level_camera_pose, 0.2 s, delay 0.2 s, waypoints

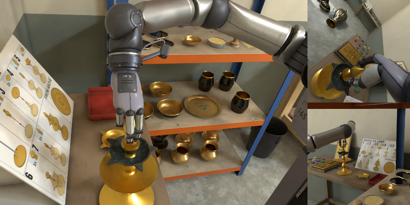R -10 333 353, 0 100 2, 17 2 -99, 34, tips 12 15 105, 20 62 105, 5 62 105, -9 35 47. Base. Camera 578, 6 60 80, 99 -10 0
R498583338500600502517502401034t500500500i500500500m500500500r500500500 B500500500

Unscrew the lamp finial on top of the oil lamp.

R498583338500600500429500430035t500501500i500501500r500498507 B500501500
